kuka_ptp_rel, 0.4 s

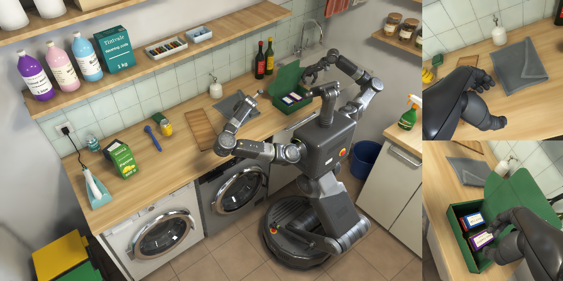R joints 82 79 -46 110 101 -84 -2, 411 -343 204, 1 0 -100, 82 58 1, 25, tips 15 27 125, 24 67 125, 6 67 125, -10 40 66, -22 39 60. L joints 128 56 -104 123 82 -65 85, 451 145 193, 4 -34 -94, -100 -10 0, 64, tips 15 -7 125, 21 -86 126, 4 -86 126, -13 -87 122, -26 -82 111. Torso joints 264. Base. Camera -626 1034 1401, 60 -35 -72, -57 -82 -8

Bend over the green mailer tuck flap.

R: PTP_REL {A1 0.10, A2 -0.12, A3 0.00, A4 0.10, A5 -0.09, A6 -0.10, A7 0.19}
R: GRIP(25.1)
L: PTP_REL {A1 -0.01, A2 0.19, A3 -0.01, A4 0.03, A5 0.02, A6 0.05, A7 -0.13}
L: GRIP(63.8)
SET_base({forward -37.3, left -102.5, turn_left -0.14})
